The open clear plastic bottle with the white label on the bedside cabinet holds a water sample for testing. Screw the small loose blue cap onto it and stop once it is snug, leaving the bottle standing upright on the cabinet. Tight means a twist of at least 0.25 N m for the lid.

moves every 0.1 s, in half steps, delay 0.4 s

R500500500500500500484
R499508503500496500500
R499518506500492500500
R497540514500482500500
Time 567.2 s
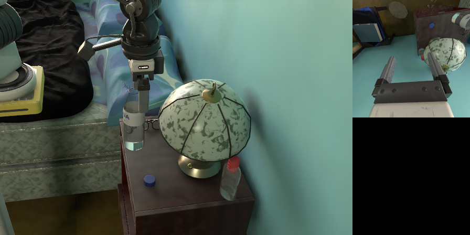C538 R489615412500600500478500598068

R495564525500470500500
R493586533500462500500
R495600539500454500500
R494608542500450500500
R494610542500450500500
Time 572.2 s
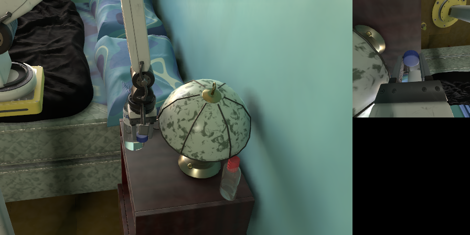C538 R487676458500600500404500471032

R482452582500436500500
R483472572500444500500
R486488558500454500500
R489500538501470502500
R493506522501484502500
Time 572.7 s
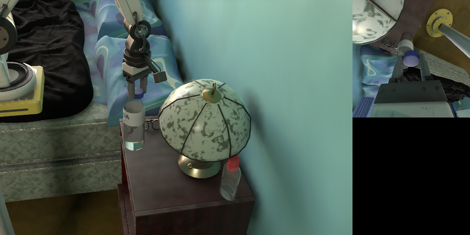C538 R482655477500600500437500423032

R497506509500494500500
hold
R500500500500500500500
hold
hold
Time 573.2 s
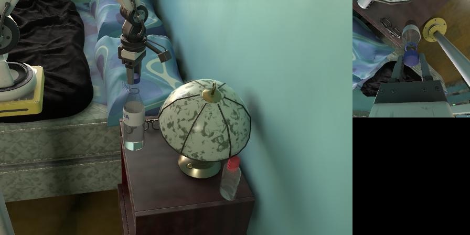C538 R479653489500600500463500407032

R499510498
R498520497
R498524497
R499522498
R500520500
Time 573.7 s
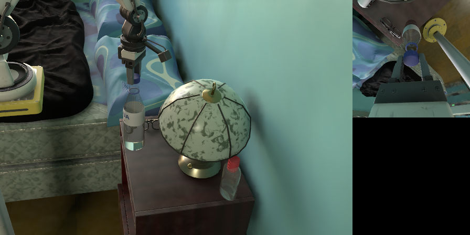C538 R479653489500600500463500407032

R500518500500502500500
R500514500500514500500
R499508498500530500500
R499508498500552500500
R499508498500572500500
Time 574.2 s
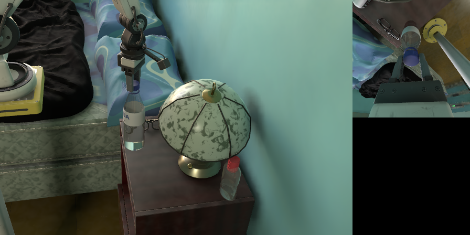C538 R478659488500600500463500407032

R500508500500586500500
R500508500500596500500
R499508498500600500500
R499508498500600500500
R499508498500602500500
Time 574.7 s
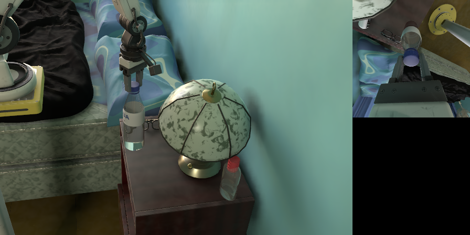C538 R479660489500600500428500431032

R500508500500602500500
R499508498500600500500
R499508498500600500500
R499508498500602500500
R499508498500602500500
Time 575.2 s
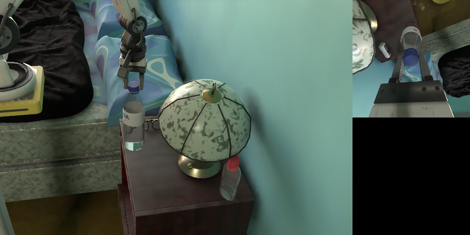C538 R479660489500600500401500514032

R499508498500602500500
R499508498500602500500
R499508498500600500500
R499508498500600500500
R499508498500602500500
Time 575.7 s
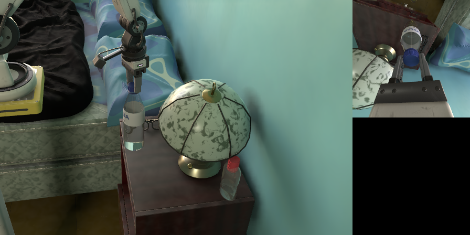C538 R479660489500600500450500587032

R499508498500602500500
R499508498500602500500
R499508498500598500500
R499506498500588500500
R499506498500574500500
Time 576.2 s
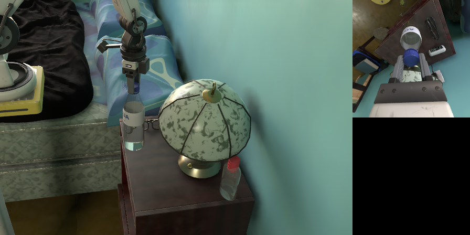C538 R479660488500600500538500592032

R500504500500556500500
R500504500500536500500
R500504500500518500500
hold
hold
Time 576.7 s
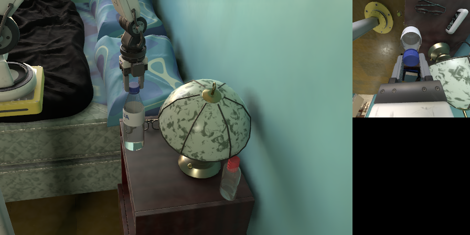C538 R479660488500600500592500540032

R500504500500500500510
R500504500500500500509
hold
hold
R500498500
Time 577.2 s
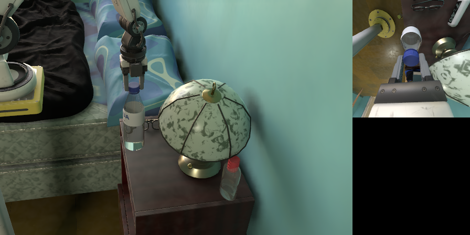C538 R479660488500600500596500529032

R500484500
R501470502
R501474502
R500488500500500500481
R500498500
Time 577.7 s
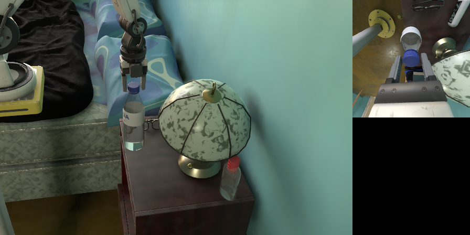C538 R479661488500600500596500529041

hold
hold
hold
R499506498500504500500
R496514498500512500500
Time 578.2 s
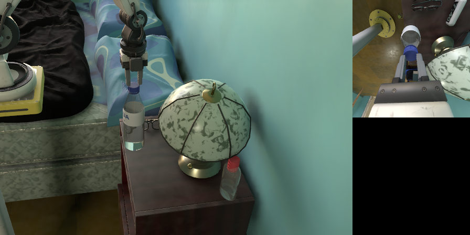C538 R479656489500600500596500529022

R496518498500542500500
R495520496498576501500
R495522496499592503500
R493524497499590503500
R493524497498570501500
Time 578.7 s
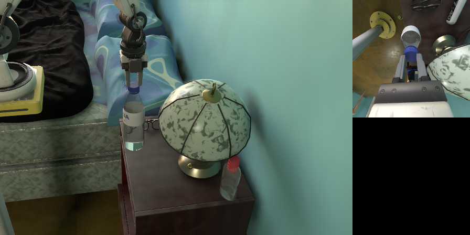C538 R479657488501600500598499521022

R495524496498542501500
R500500500500490500500
hold
hold
hold
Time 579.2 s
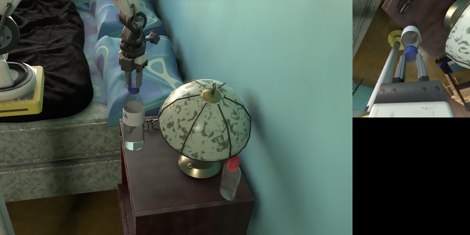C538 R479657489501600500589500455022

hold
hold
R500498500498500501500
R500482500
R500464500500500500518
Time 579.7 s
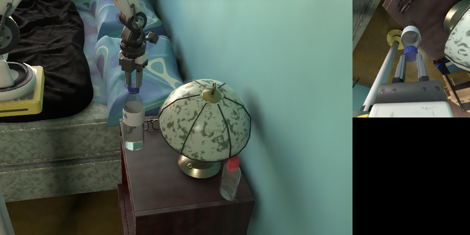C538 R479657489500600500592500462022

R500446500
R500436500500500500534
R500436500
R500442500
R500458500
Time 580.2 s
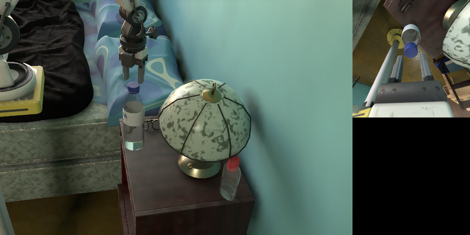C538 R479652488500600500592500462039

R500476500
R500490500
hold
hold
hold
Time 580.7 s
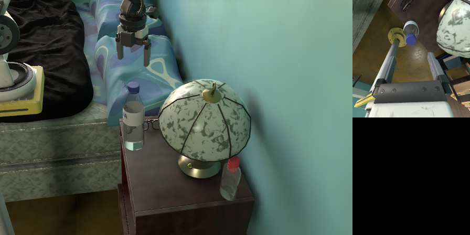C538 R479638488500600500592500462068

hold
hold
hold
hold
hold
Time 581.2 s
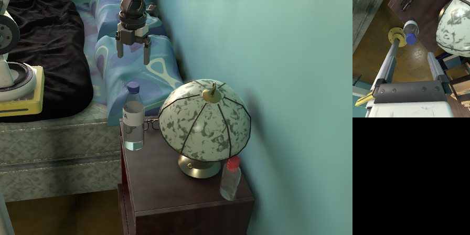C538 R479637488500600500592500462068

hold
hold
hold
hold
hold
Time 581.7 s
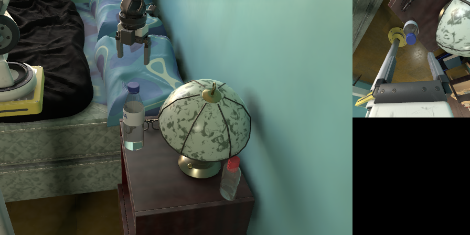C538 R479637488500600500592500462068

hold
hold
hold
hold
hold
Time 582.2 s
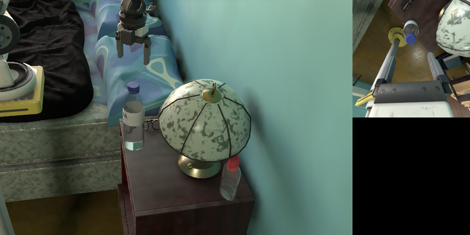C538 R479637488500600500592500462068

done
